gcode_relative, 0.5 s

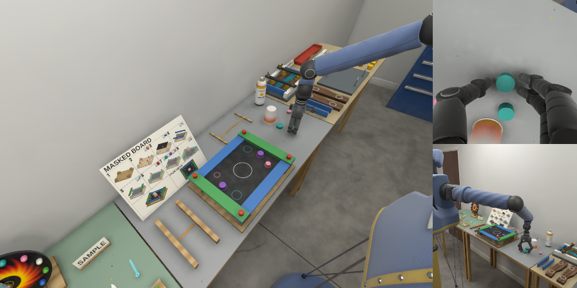R 527 -713 904, 0 0 -100, -14 99 0, 50, tips 0 -37 176, 15 36 178, -15 36 178. Base. Camera 375 257 1773, 41 -53 -74, -83 -55 -7

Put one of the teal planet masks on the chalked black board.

G91 G1 X-0.3 Y-0.1 Z0.0 A0.0 B0.0 C0.0 S40.4
M100 (thumb) 0.0 6.6 0.0
M100 (index) 0.0 -5.1 0.1
M100 (middle) 0.0 -5.1 0.1
